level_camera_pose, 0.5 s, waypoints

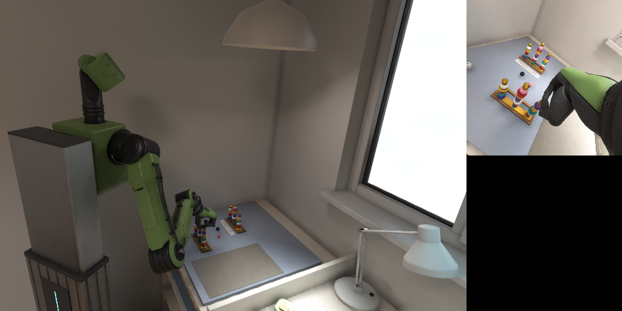R -77 736 1074, -2 100 7, 81 -2 59, 0, tips 17 40 106, 20 51 108, 6 43 70, -10 40 62. Base. Camera 1624, 2 33 94, 100 -7 0
R481684518498600507581498559000t500500500i500500500m500500500r500500500 B500500500

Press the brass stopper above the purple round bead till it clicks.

R481688518498600507579497561001t501506497i501494497m500500496r500501497
